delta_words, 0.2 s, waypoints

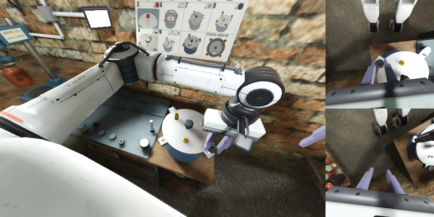R 412 280 115, 0 100 0, -57 0 82, 50. L 178 376 167, 1 100 0, -96 1 28, 30. Base. Head 25 46. Camera 567, 0 72 69, 100 0 0

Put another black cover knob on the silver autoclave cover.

R right 0 L down 6 tipaway 0 close 14 B500500500
